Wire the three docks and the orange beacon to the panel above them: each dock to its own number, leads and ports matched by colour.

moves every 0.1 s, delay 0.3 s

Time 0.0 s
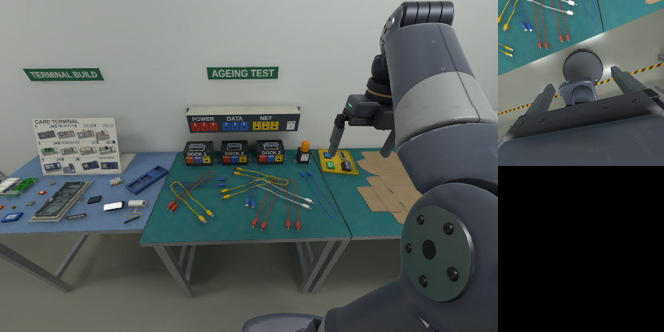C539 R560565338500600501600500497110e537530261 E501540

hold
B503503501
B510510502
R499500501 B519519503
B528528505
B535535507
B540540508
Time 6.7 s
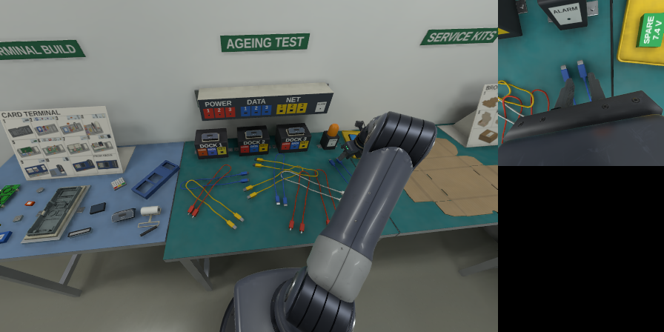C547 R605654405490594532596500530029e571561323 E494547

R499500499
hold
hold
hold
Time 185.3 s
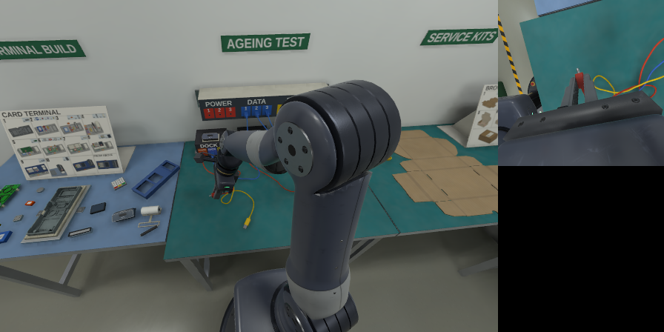C547 R467637344466594495484499599014e519531288 E494547

R492463538500530500500
R493468540500530500500
R493473542500531500500
R494480543501531501500
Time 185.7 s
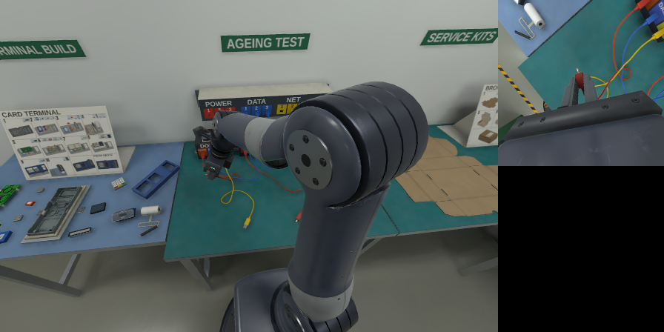C547 R464623356467594510528500596014e521530285 E494547

R495486542501531500500
R495492542501531500500
R496497542501530500500
R496499542500530501500
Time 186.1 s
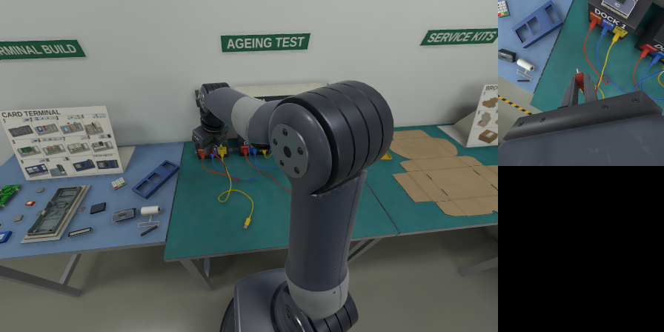C547 R461611374474594523567500574014e517532290 E494547

R496500541500529501500
R497500541501524500500
R497500540501517500500
R498499530501509500500
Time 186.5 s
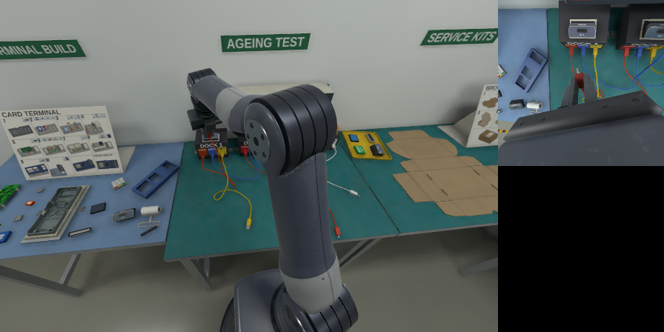C547 R458609392487594532593500537014e509539302 E494547

R500499518
R501498508
R501499503
R500499501
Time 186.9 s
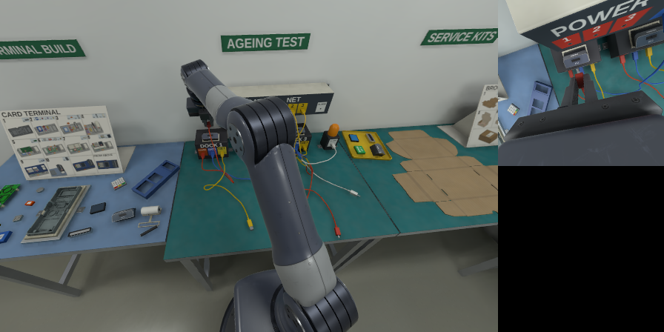C547 R457609408496594535599500511014e502550315 E494547

hold
hold
R501499499500501500500
hold
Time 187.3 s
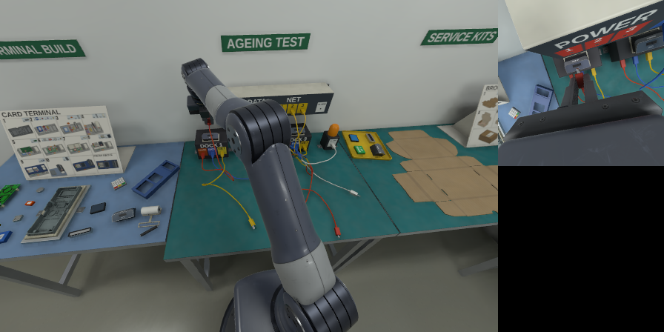C547 R456609411496593535599500511014e501552318 E494547

hold
hold
hold
R501499505
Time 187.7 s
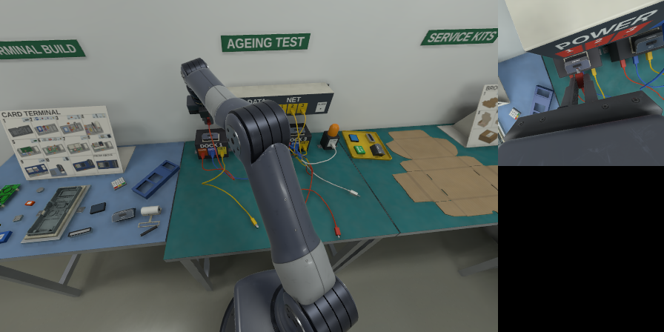C547 R456609411497594535600500510014e501552318 E494547

R500499511
R499500514500500501500
R499499513
R500499510
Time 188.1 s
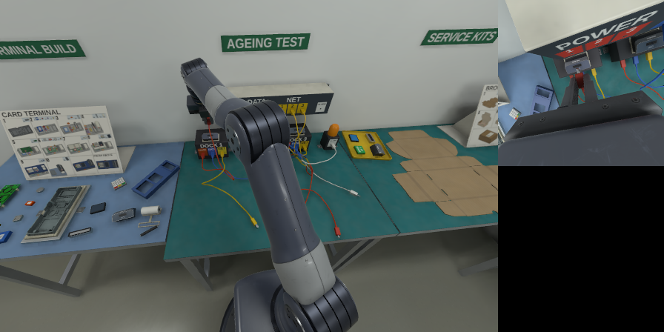C547 R456609412496593535600500510014e501553319 E494547

R500499508
R500499509
R500499513
R500500517
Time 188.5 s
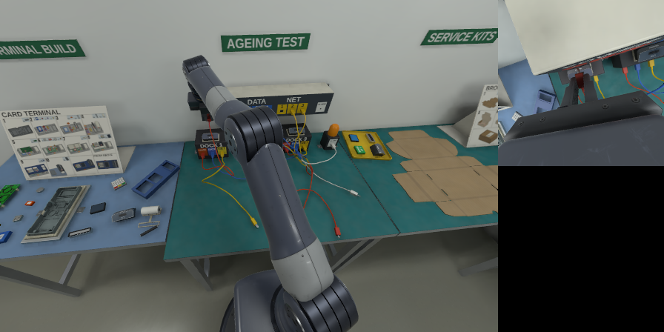C547 R455609418496594535600501510014e499558324 E494547

R500500519
R500500516
R500500515504500501500
R500500509
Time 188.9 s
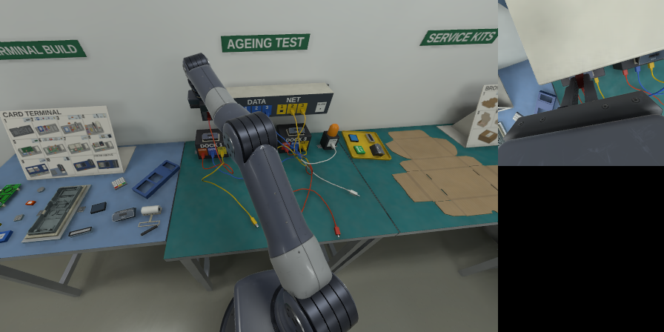C547 R455609421496594533600500510014e497565329 E494547

R501500503
R501500501
R502500502
hold
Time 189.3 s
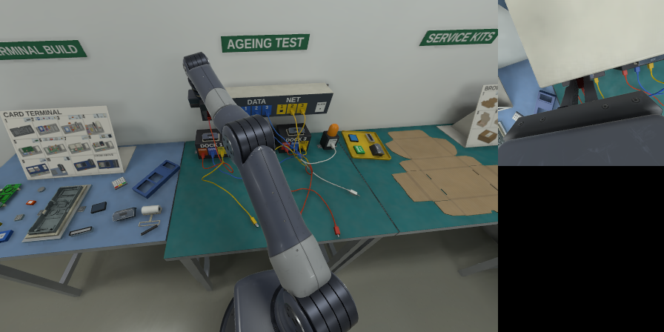C547 R455609421496595532599500510014e497566330 E494547

hold
R502500503501500500510
R502500502501500500505
hold
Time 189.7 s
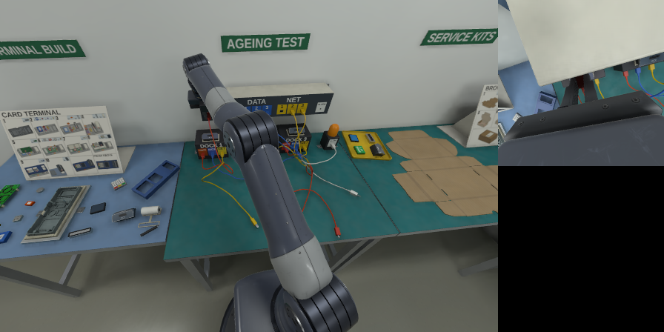C547 R455609420496594534599501511014e498562327 E494547

R501498499
R501495497500500500511
R501490492
R502484482
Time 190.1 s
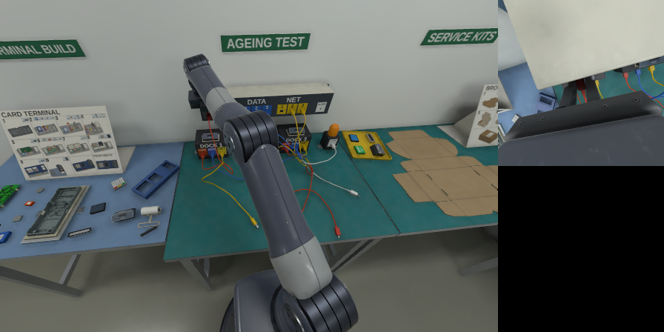C547 R455609421496594535599500511019e498562327 E494547

R504479470
R507482461500505500500
R512492456500514500500
R516502457500521500500
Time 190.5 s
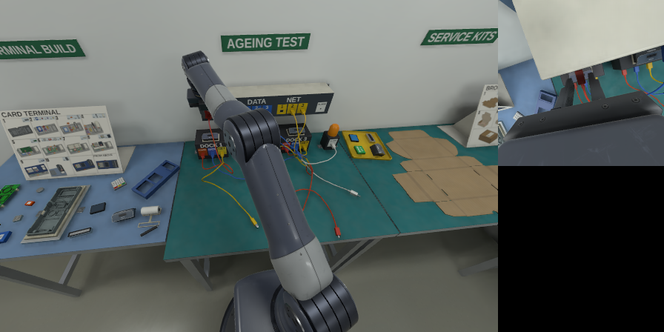C547 R455606417496594535599500511030e499559324 E494547

R518507461500527500500
R519510466500529500500
R519511467499530500500
R519511467499530500500
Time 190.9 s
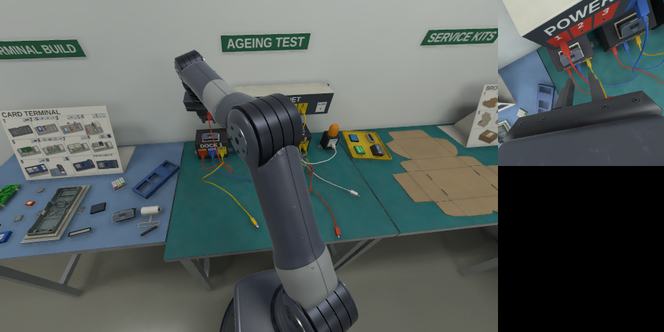C547 R460602400502593535600501492030e504544309 E494547

R518511468500530500500
R519511467500530500500
R519511467499530500500
R518511467499530500500
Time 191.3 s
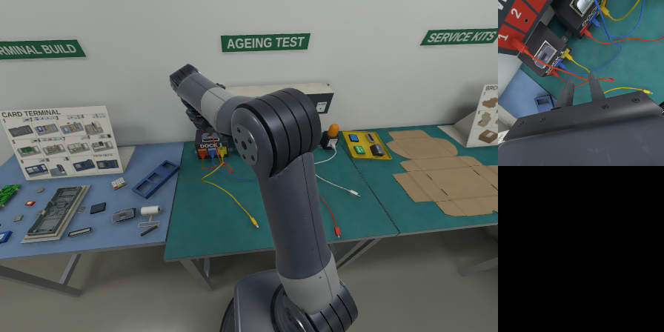C547 R467607386516594531587501451030e506539301 E494547

R518511467500530500500
R519512467500530500500
R519512467500530500500
R518513468499530500500
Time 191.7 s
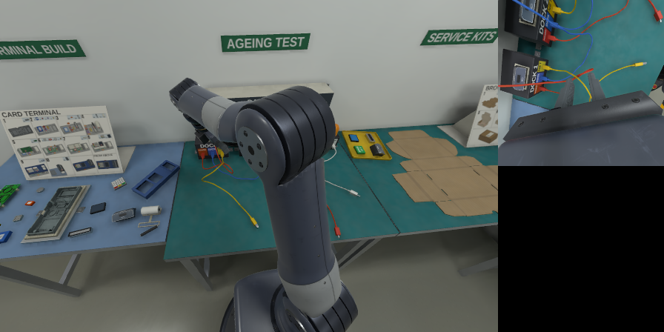C547 R475613372528594520557501418030e508536296 E494547

R518514468499530500500
R518516468500530500500
R518517468500529500500
R518520468500530500500
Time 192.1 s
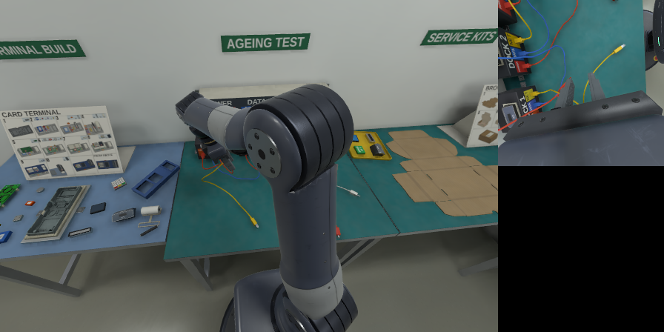C547 R483618358534594506516500401030e511534292 E494547

R518524468500530500500
R517530471500528500500
R517539476500525500500
R514545481500521500500
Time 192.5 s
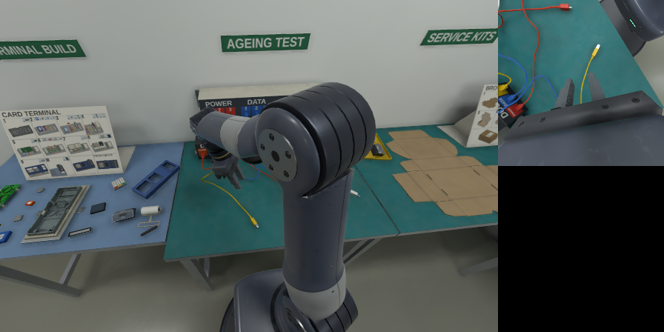C547 R490626344533594490471500404030e514533289 E494547

R510544487500514500500
R506535492500508500500
R503523497
R501512500500501501500
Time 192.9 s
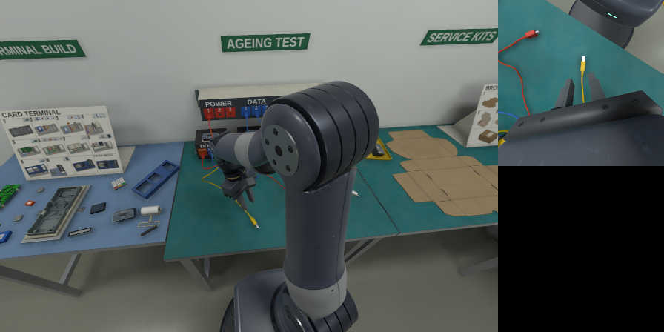C547 R497643334527594479438500422030e515533292 E494547

R501505500
R501502499
hold
R500500500
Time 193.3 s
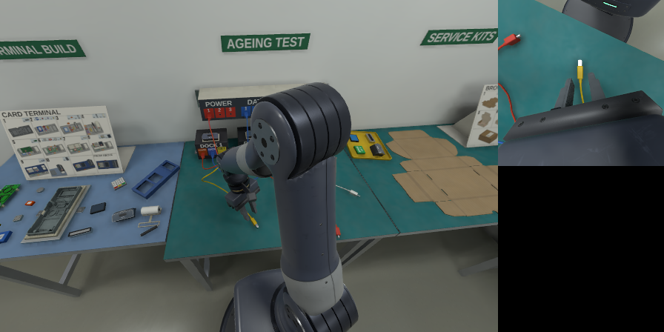C547 R499654332525594476432500427030e512536298 E494547

hold
hold
hold
R503501498
R506504496
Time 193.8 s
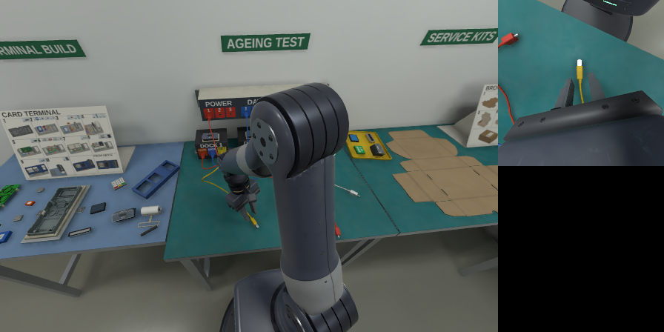C547 R498655332525594476432500427030e512536298 E494547

R509508495500501500500
R510511495
R507511497
R503509500
R503504502
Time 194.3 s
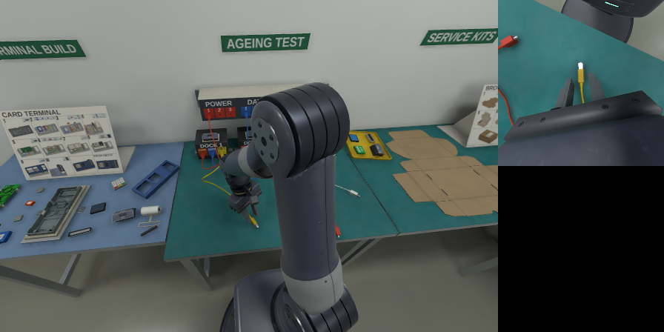C547 R500657331525594476431500427030e513536299 E494547

R504499503
R505495504
R505493505
R506493505
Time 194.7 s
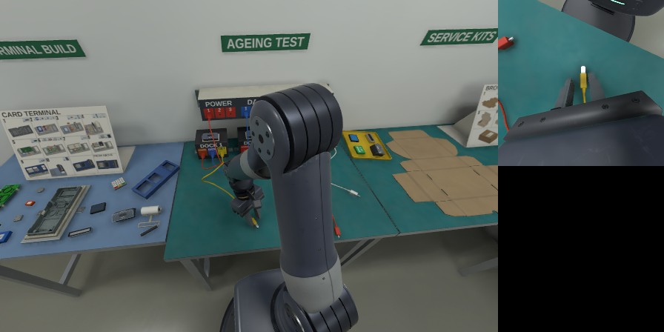C547 R502661331525594476431500427030e512538301 E494547

R506494506
R505493504
R502492502
R494494502
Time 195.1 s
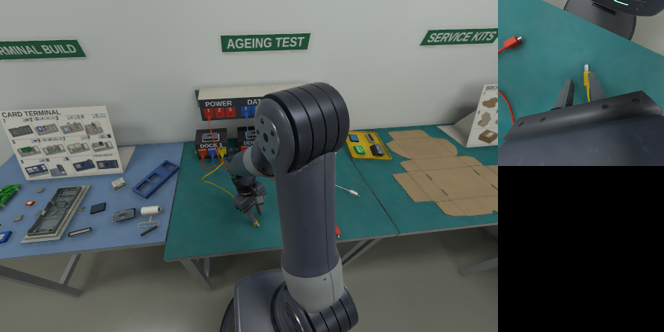C547 R504658333525594476431500427030e514537301 E494547

R487498503
R490500502
R496500500
hold
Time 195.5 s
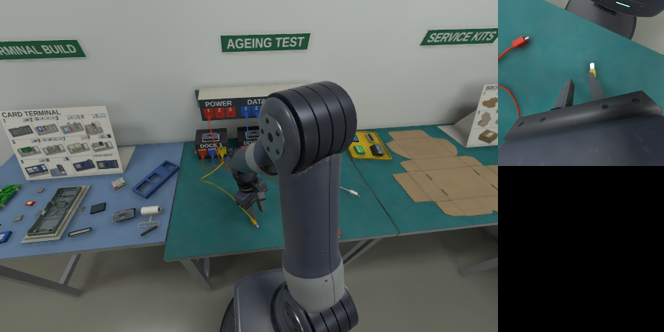C547 R504656334524594476431500427030e515536300 E494547

hold
R501500500500500499500
R501500499499500497500
R500500497496500495500
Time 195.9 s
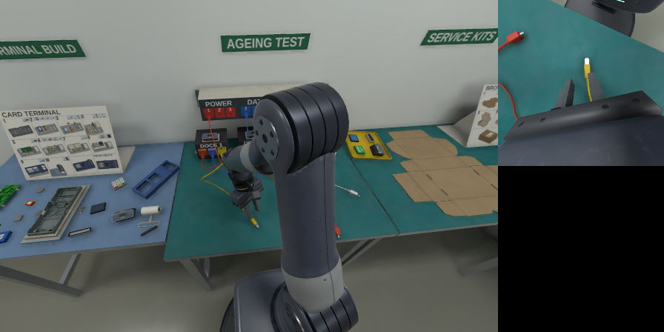C547 R502656335525594476431500427030e513537300 E494547

R500501495492500492500
R500502494489500489500
R499502494487500487500
R499503493487500487500
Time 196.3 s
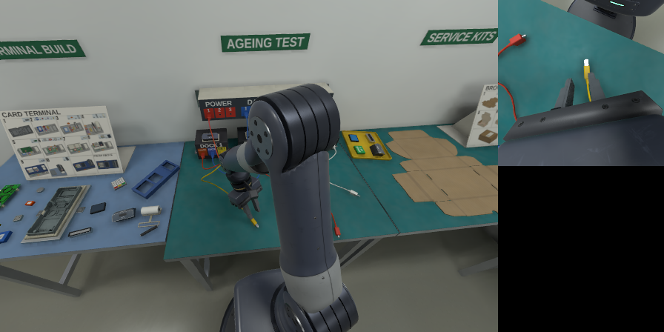C547 R501656334530591472431501427030e512538302 E494547

R499506493489500488500
R499509494491500490500
R500511497494500494500
R501511499
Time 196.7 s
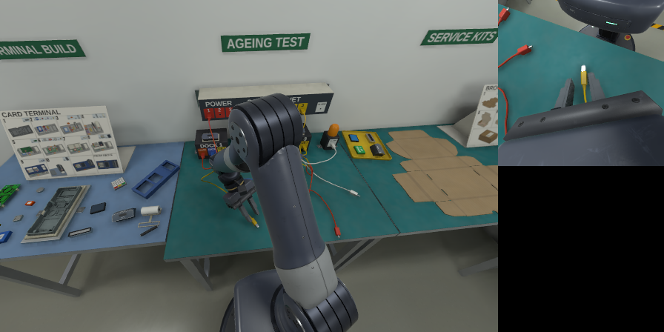C547 R501657331546578457431500427030e504546311 E494547

R501507499
hold
hold
R501501499500500500470
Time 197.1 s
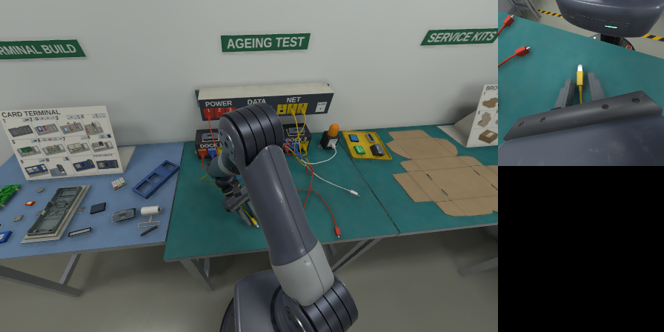C547 R501662330552571451431500427030e498553317 E494547

hold
hold
hold
hold
hold
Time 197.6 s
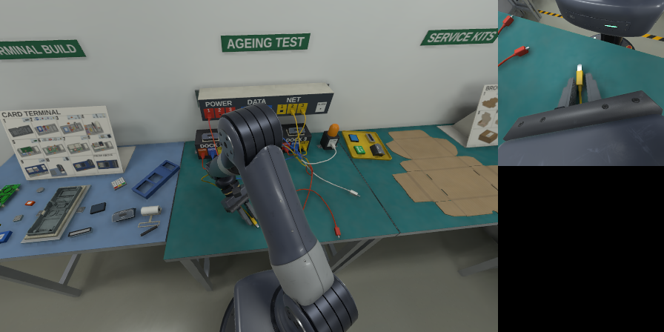C547 R500662330552570451431501427016e498553317 E494547

hold
hold
R501494499
R502487498500499501500
R506478492499496503500
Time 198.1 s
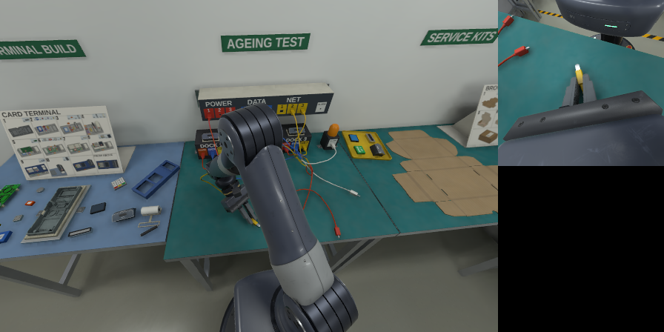C547 R500662330552570451431501427011e498553317 E494547

R510473487496491504500
R514473492491483506500
R516475502487478508500
R517473511485476507500
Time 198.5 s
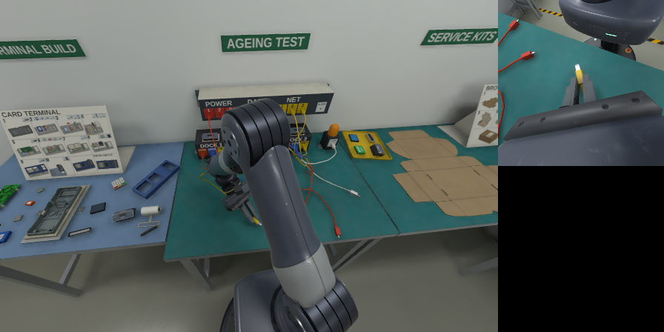C547 R502655328552571453434498424011e500549314 E494547

R516468515485475506500
R516466518484475505500
R516465519484475504500
R516464521484475502500
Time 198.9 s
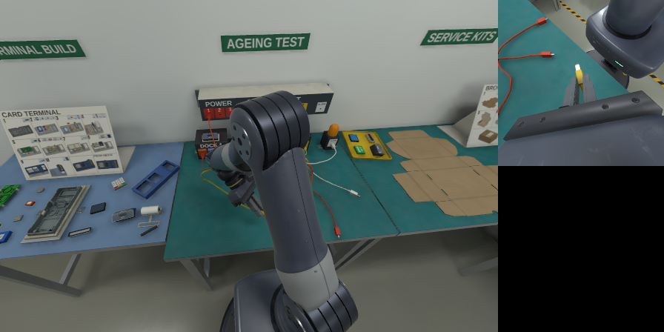C547 R509643330560568458464476410011e505543307 E494547

R515463522483474500500
R515464523483474498500
R515465523484475497500
R515467524484475496500
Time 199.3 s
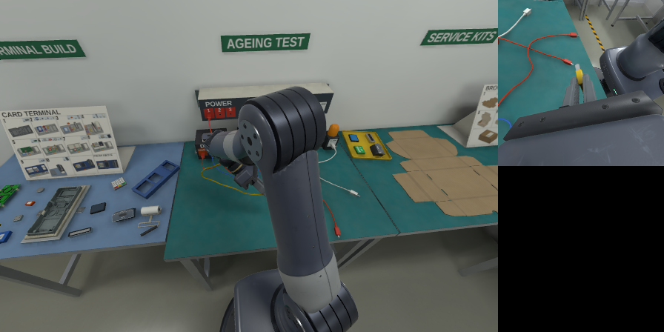C547 R515628339571562467499454411011e508540303 E494547

R514469525484475494500
R514471527485474493500
R513474529486474492500
R513478532486474490500
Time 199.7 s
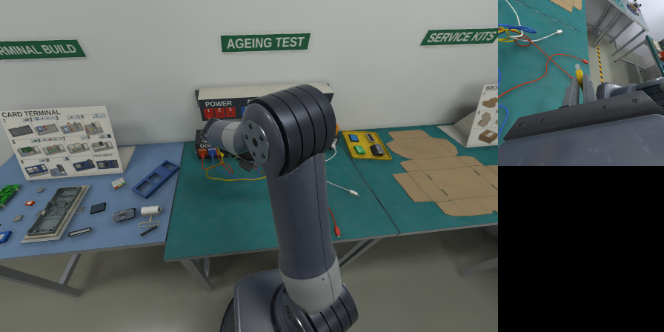C547 R521614349583552482527433430011e510538300 E494547

R512482534487474489500
R511487535489475488500
R511491538490475487500
R510498542491474486500
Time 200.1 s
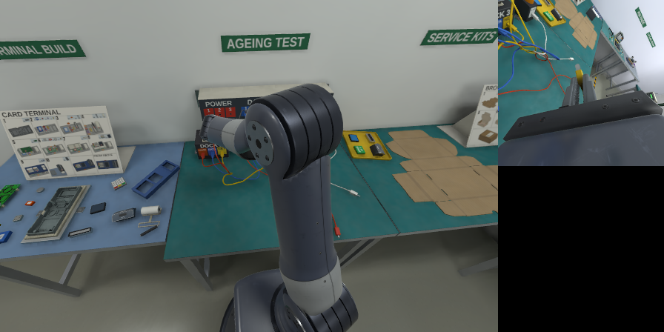C547 R526603363592539506538417459011e511537298 E494547

R508504544492474486500
R507509547494474485500
R506513549496474485500
R506516550497474485500
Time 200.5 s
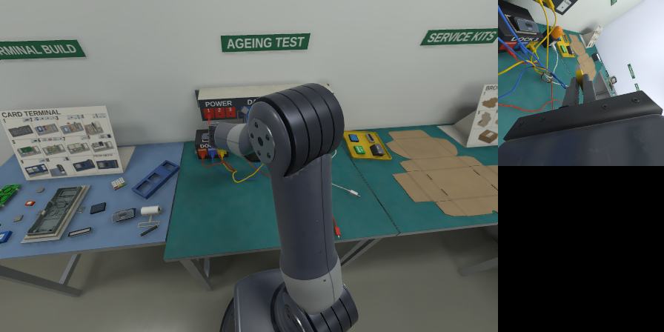C547 R530600380590523536530406485011e512537299 E494547

R506516550498475485500
R504513548499480488500
R501509541500487493500
R500504530500493497500
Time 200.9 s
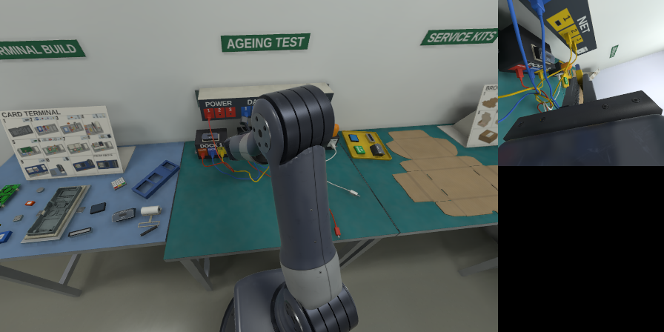C547 R532605401574506567510400499011e513541307 E494547

R500501517
R500500508
R501500503
R501500501
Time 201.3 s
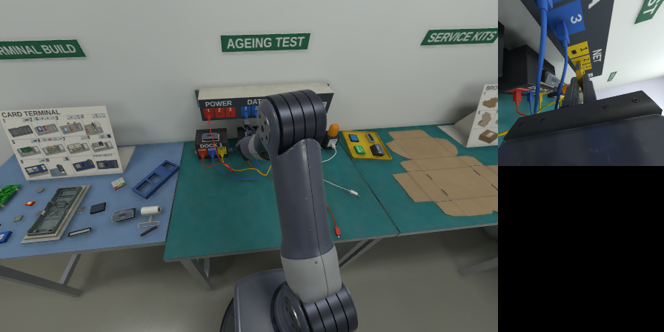C547 R532608417563499578499400500011e515547317 E494547

hold
hold
hold
hold
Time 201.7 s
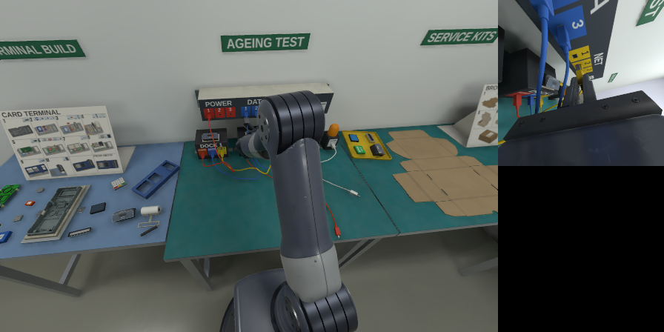C547 R532608419562500578500400500011e515547318 E494547

hold
R502500504500499500500
R502501508500498499500
R502501511
R501501511
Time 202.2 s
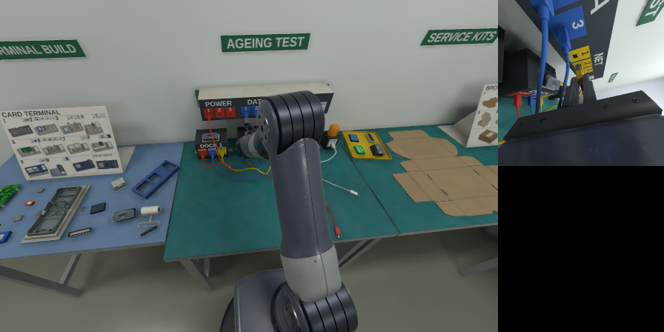C547 R532608419562500578500400500011e514548318 E494547

R500500510501499500500
R500499507
R500499505
R500499505
